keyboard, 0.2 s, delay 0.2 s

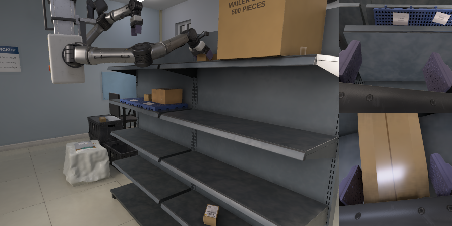R 220 -97 1425, 63 66 41, 55 0 -83, 94. L -229 -268 1601, 0 100 0, -43 0 90, 94. Base. Camera 915, 0 18 98, 100 0 0

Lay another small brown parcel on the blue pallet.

R> d1 x5
